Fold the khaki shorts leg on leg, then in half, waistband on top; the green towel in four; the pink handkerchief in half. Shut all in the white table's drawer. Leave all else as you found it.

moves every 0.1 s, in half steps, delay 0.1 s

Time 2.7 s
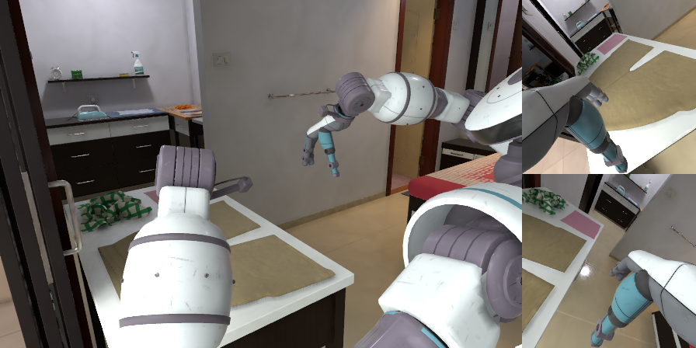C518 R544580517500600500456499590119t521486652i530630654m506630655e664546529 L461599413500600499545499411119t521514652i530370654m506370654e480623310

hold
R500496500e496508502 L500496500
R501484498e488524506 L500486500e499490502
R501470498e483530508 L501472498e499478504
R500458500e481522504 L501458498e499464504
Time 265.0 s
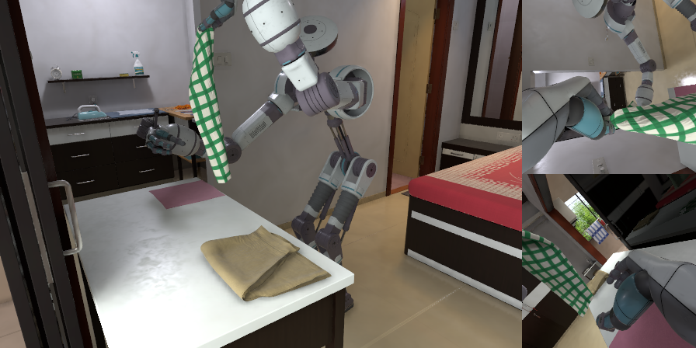C518 R410583613589526463462501408069t521513653i530602655m506603654e455615720 L455477572423562517478500402000t519452654i531437655m508438655e546531552

hold
hold
hold
R505500503498502499500
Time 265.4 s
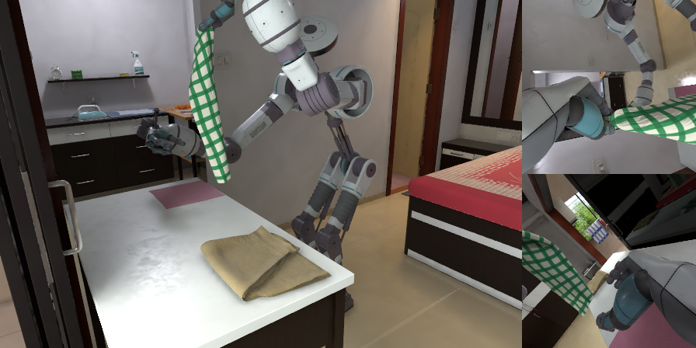C518 R410583613589526463462501408069t521513653i530602655m506603654e455615720 L455477572423562517478500402000t519452654i531437655m508438655e546531552

R509500504498504499500
R516502509500508500500
R524500511500512500500
R536502515498518499500
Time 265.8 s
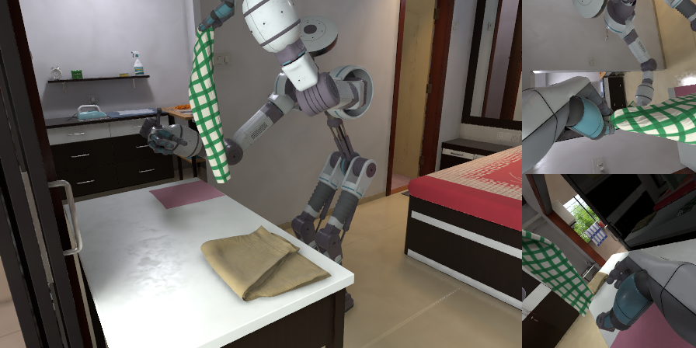C518 R412583614588526460458500409069t521513653i530602655m506603654e456618721 L455477572423562517478500402000t519452654i531437655m508438655e546531552

R544500513498522499500
R550502512499524497500
R552500509499526497500
R553504505498526496500
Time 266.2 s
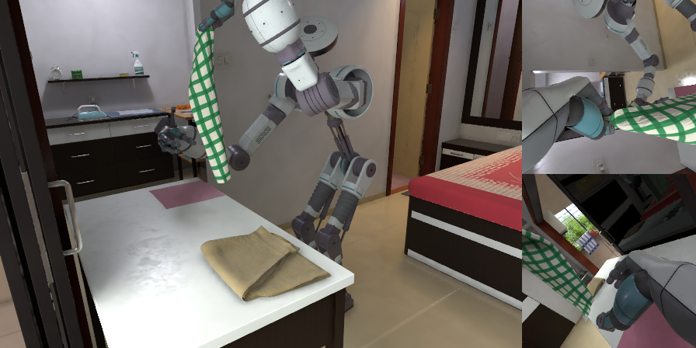C518 R421583616581525446445500417069t521513653i530602655m506603654e465629729 L455477572423562517478500402000t519452654i531437655m508438655e546531552

R552502499497526498500
R551502494497526498500
R550502491498526499500
R548504487498526499500e546534525
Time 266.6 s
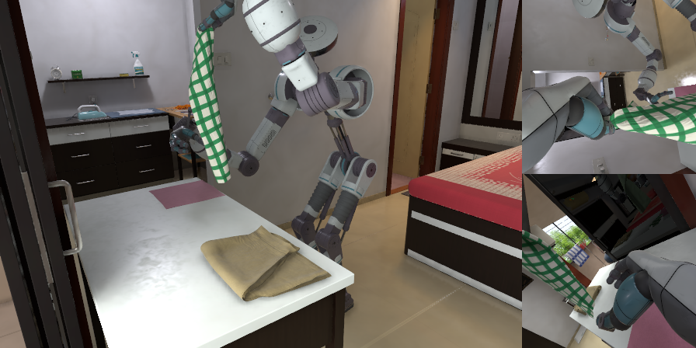C518 R431583616569523432430500429069t521513653i530602655m506603654e477639735 L455477572423562517478500402000t519452654i531437655m508438655e546531552

R547504484498524499500e536526532
R548506480498524499500e537524523
R548508472498524499500e539522517
R551514465498522499500e539522510
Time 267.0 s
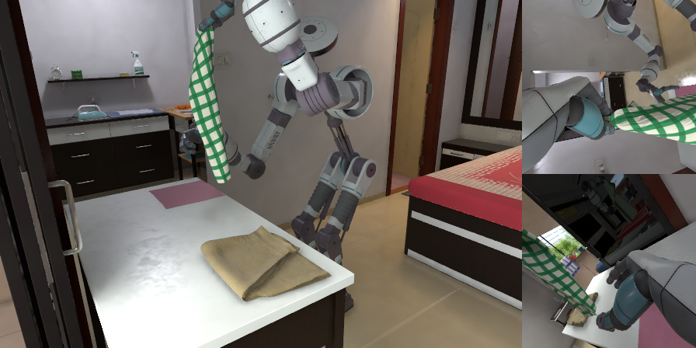C518 R440584612556522420418500442069t521513653i530602655m506603654e485645740 L455477572423562517478500402000t519452654i531437655m508438655e546531552

R553514459498522499500e535518505
R549516454497520498500e525514503
R545514449498518499500e514508497
R537516446498512499500e502502489
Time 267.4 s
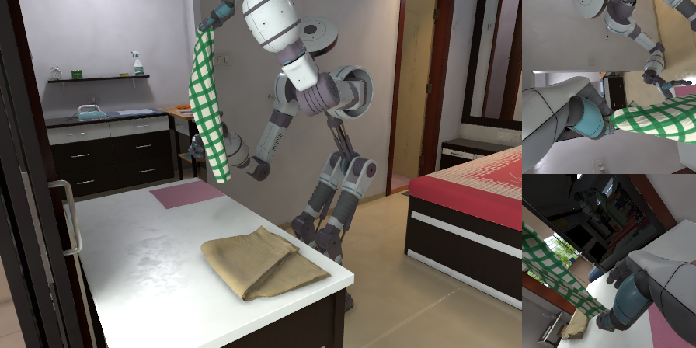C518 R449587603544521413411500455069t521513653i530602655m506603654e492649742 L456477572423562517478500402000t519452654i531437655m508438655e546531552

R533514445e489492488
R527514446e486492481
R523512448e485490480
R517510454e481488482
